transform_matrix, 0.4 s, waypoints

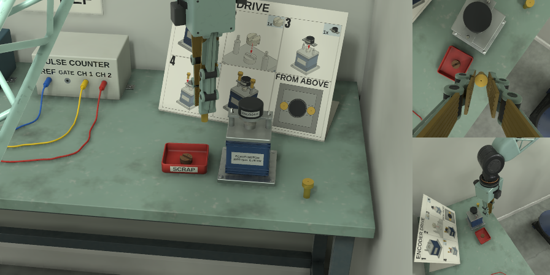R 1005 -161 212, 0 0 -100, -91 -42 0, 23. Base. Camera -159 -307 909, 82 10 -56, 12 -99 0
matrix: 0.421 -0.907 -0.001 1.005 -0.907 -0.421 0.000 -0.161 0.000 0.001 -1.000 0.212; gripper: 0.023
base: 0.000 0.000 0.000

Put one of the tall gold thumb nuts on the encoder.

matrix: 0.822 -0.569 -0.002 1.057 -0.569 -0.822 0.004 -0.200 -0.003 -0.002 -1.000 0.222; gripper: 0.000
